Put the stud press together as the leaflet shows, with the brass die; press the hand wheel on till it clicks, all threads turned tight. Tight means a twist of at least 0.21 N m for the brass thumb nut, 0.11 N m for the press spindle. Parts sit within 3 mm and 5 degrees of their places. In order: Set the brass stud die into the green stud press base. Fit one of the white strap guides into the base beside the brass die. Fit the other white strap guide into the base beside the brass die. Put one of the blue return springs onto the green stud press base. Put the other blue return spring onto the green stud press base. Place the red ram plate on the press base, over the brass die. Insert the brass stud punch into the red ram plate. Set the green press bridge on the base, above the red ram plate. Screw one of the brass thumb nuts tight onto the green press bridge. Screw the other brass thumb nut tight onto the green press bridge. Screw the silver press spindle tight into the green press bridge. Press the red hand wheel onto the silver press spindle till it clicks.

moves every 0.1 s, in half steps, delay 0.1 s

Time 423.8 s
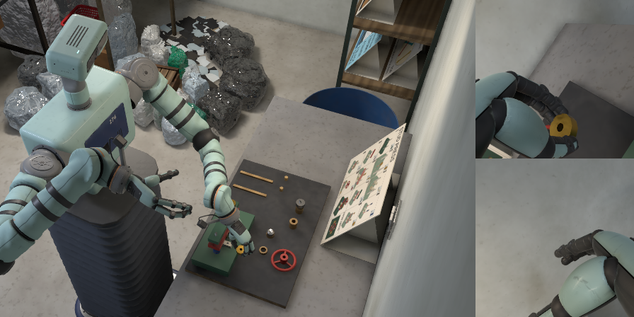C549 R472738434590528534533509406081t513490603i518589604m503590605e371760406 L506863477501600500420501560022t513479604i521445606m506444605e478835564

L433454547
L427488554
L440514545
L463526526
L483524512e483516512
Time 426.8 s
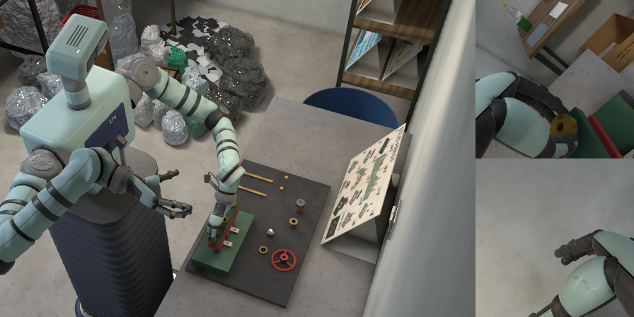C549 R472738434590528534533509406081t513490603i518589604m503590605e371759406 L487861490499600500533500594021t514479604i521445606m506444605e486829582

L498502489502500499500t501500500i500500501m500501500
L503502478502496500500t500500499i500498500m500498500
L510502469500492500500t499499499i500497500m500496500
L509500465500490500500t498496499i500496499m500496500
L502500466500490500500t499494499i500496500m500496500
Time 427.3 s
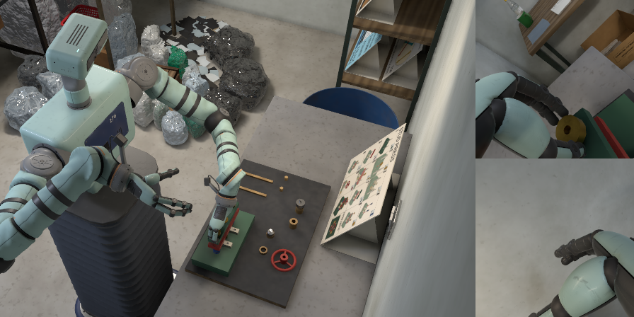C549 R472738435590528534533509406081t513490603i518589604m503590605e371760406 L489862486500600501529499596034t514490605i520444606m506443605e487828576

L491500471498490500500t501497500i500489500m500492500
L483498477498488500500t503501500i500488500m500490500
L476496488499488498500
L471494499498488500500t506502500i500496499
L471496509498488500500t509502501i500499500
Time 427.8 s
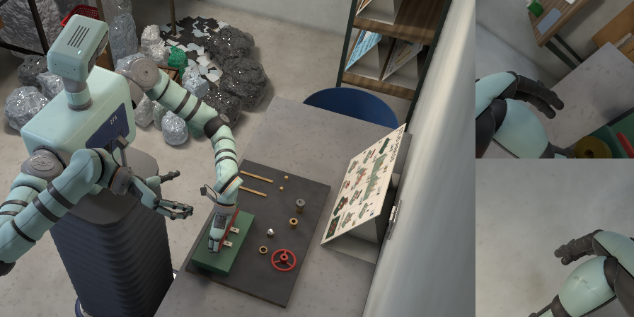C549 R473738433590528534533509406081t513490603i518589604m503590605e371759406 L487862479500600501520499598044t505488604i520431605m506432605e485829573

L474498521500488500500t512506501
L485500529500488500500t512510501
L498500534500488500500t509514501
L511500531500488500500t503513500e494510523
L519500523500488500500t497504500
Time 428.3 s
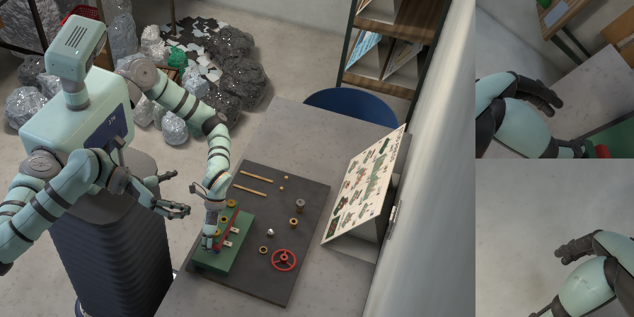C549 R472738434590528534533509406081t513490603i518589604m503590605e371759406 L483862484501600501509499600048t519492605i520431606m506431605e484832579

L524500512500490500500t494497500
L524498504500490500500t494495500
L522496495500490500500
L519496488500490500500t497496500
L513496482498490500500t498495500
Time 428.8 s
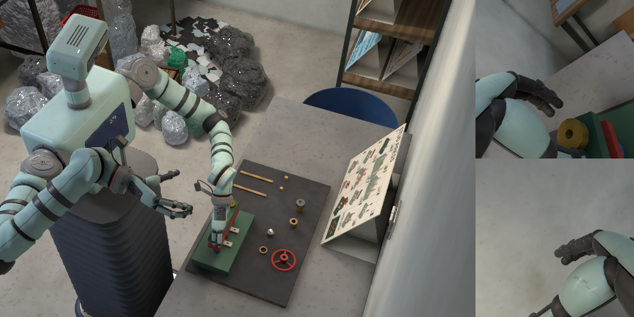C549 R472738434590528534533509406081t513490603i518589604m503590605e371759406 L490862485500600501499499600051t514495604i520431606m506431605e485831579

L508498477498488500500t499493500
L496498476500488500500t500491500
L487496478500490498500t502491500
L477496484500490498500t505491500
L471496493498488500500t508493500
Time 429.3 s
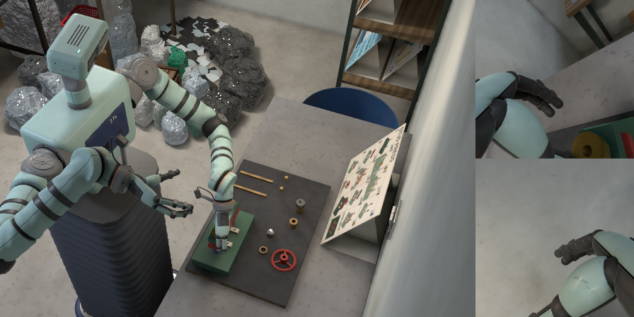C549 R473738434589528534533509406081t513490603i518589604m503590605e371759406 L491862480500600501489499599046t506490604i520431606m506431605e484831574

L469498507498488500500t510497501
L473498518500490500500t510503501
L483500527500490500500t508508502
L496500532500488500500t505510501
L509500531500488500500t501511501
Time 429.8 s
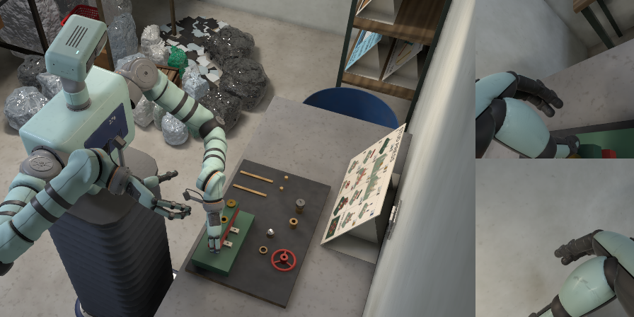C549 R472738433590528534533509406081t513490603i518589604m503590605e371759406 L485862481500600501480499598037t516480604i520431606m506431605e482834576

L517500525500490500500t498511500
L522500518500490500500t496507500
L527498509500490500500t494505500
L525496498500490500500t494501500
L521496489500490500500t495499500
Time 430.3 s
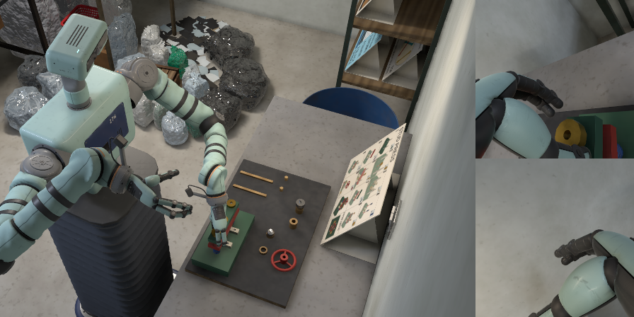C549 R472738434590528534533509406081t513490603i518589604m503590605e371759406 L491862487500600501469499595052t516496605i520431606m506431605e482834580

L513498482500490500500t496496500
L507498479500490498500t498494500
L497498479499490498500t500491500
L487496478498488500500t503490500
L477496484500488500500t506490500
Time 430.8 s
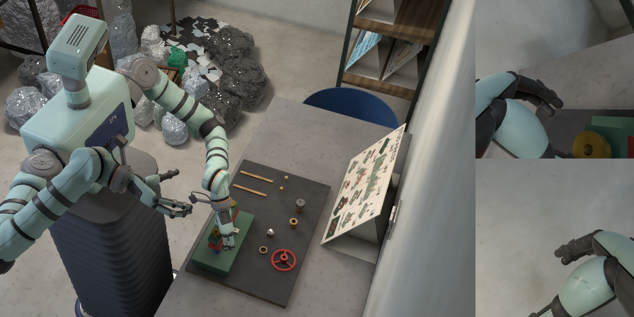C549 R473738434590528534533509406081t513490603i518589604m503590605e371759406 L494862482500600501460499592051t505495604i520431606m506431605e482834574

L471498493500490500500t510493501
L468498505500490500500t513498501
L470500515500488500500t513504502
L479500526498488500500t511511502
L492500533498488500500t505513501
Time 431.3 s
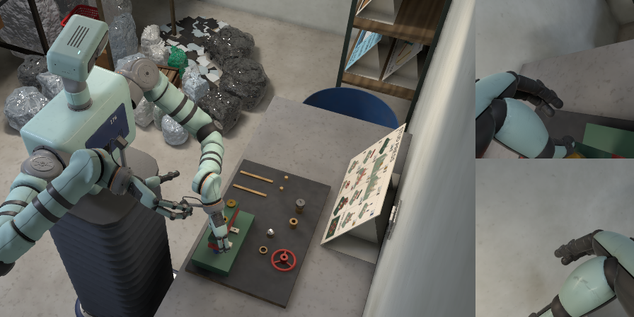C549 R472738433590528534533509406081t513490603i518589604m503590605e371759406 L489862481500600501452499588034t514478603i520431606m506431605e479836573

L504500534500488500500t501513501
L514500528500490500500t497510500
L511498515t496505500
Lt494501500
Lt495497500
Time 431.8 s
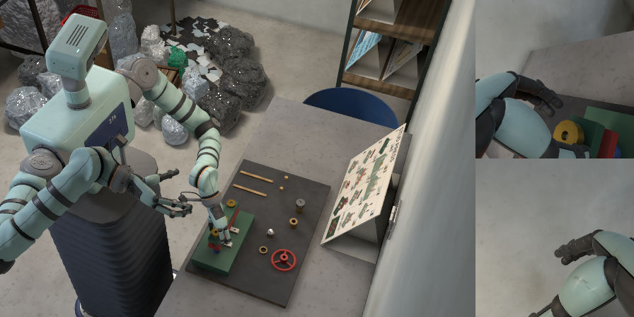C549 R472738434590528534533509406081t513490603i518589604m503590605e371759406 L490862487500600500444500583050t518494605i520431606m506431605e478838578

hold
Lt498496500
Lt498495500
L507498504500498500500
L519496505500494502500t499495500
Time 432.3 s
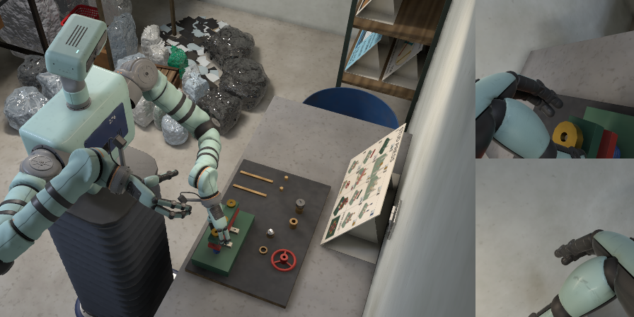C549 R472738434590528534533509406081t513490603i518589604m503590605e371759406 L489862487500600501444500583049t513492605i520431606m506431605e478838578

L526496502498490501500
L526496494498490500500t498493499
L520496484500492498500t499492499
L512496476500492500500t501491499
L498496475500492500500
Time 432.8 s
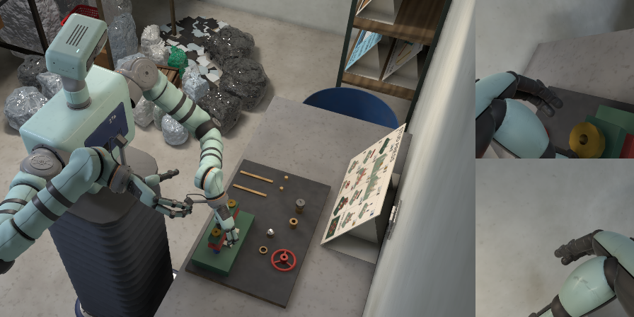C549 R472738434590528534533509406081t513490603i518589604m503590605e371760406 L495862486500600500438500579049t509493604i520431606m506431605e479837576

L485496476500492500500t505494500
L477496484498490500500t507497501
L470498495498490500500t508501501
L469498507500490500500t508505501
L473498518500492500500t507509501
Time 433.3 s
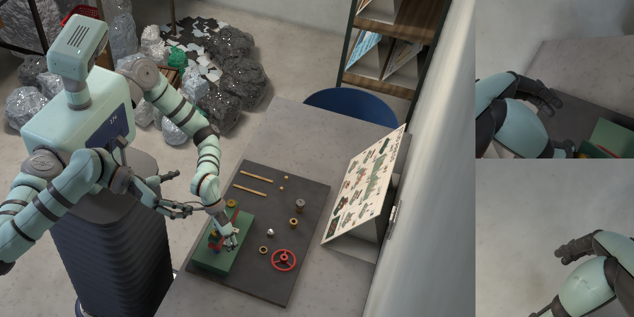C549 R472738433590528534533509406081t513490603i518589604m503590605e371759406 L492862481500600500432500573035t512479603i520431606m506431605e476839570

L483500529500492500500t503512501
L496500534500490500500t500512501
L508500533500492500500t497511501
L519498525500492500500t495507500
L525498516500492498500t494503500
